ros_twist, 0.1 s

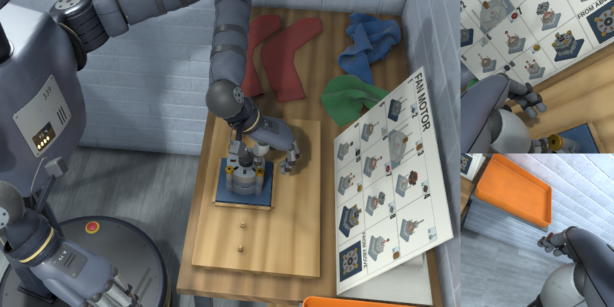R 404 -271 277, 0 0 -100, 100 0 0, 96, tips 15 -12 123, 21 106 124, 4 106 125, -13 107 122, -28 104 102. L 531 181 116, -1 0 -100, -91 -42 0, 31, tips 9 -21 124, 24 -67 125, 6 -67 125, -10 -41 66, -21 -39 59. Camera 721 -523 1049, -24 58 -78, 92 38 0

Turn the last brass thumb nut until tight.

right_twist: {linear: {x: 0.000, y: 0.000, z: 0.000}, angular: {x: 0.00, y: 0.00, z: 0.00}}
right_gripper: {position: 0.096}
right_thumb: {thumb_x: 0.000, thumb_y: 0.000, thumb_z: 0.000}
right_index: {index_x: 0.000, index_y: 0.000, index_z: 0.000}
right_middle: {middle_x: 0.000, middle_y: 0.000, middle_z: 0.000}
right_ring: {ring_x: 0.000, ring_y: 0.000, ring_z: 0.000}
right_little: {little_x: 0.000, little_y: 0.000, little_z: 0.000}
left_twist: {linear: {x: 0.015, y: -0.034, z: 0.004}, angular: {x: 0.00, y: 0.00, z: 0.00}}
left_gripper: {position: 0.026}
left_thumb: {thumb_x: 0.014, thumb_y: -0.014, thumb_z: -0.003}
left_index: {index_x: 0.000, index_y: 0.000, index_z: 0.000}
left_middle: {middle_x: 0.000, middle_y: 0.000, middle_z: 0.000}
left_ring: {ring_x: 0.000, ring_y: 0.000, ring_z: 0.000}
left_little: {little_x: 0.000, little_y: 0.000, little_z: 0.000}
